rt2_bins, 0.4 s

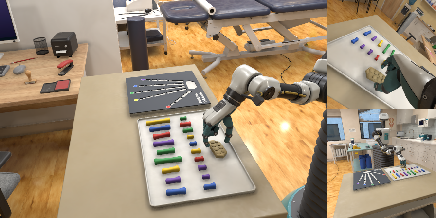R 610 -175 839, 2 8 -100, 97 -23 0, 34, tips 15 13 124, 15 80 125, 6 44 75, -10 40 66, -21 39 60. Base. Camera 1114 456 1458, -38 -76 -52, -88 48 -6

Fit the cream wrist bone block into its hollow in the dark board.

0 129 131 123 128 128 128 164 128 128 128 128 128 128 128 128 128 128 128 128 128 128 128 128 128 128
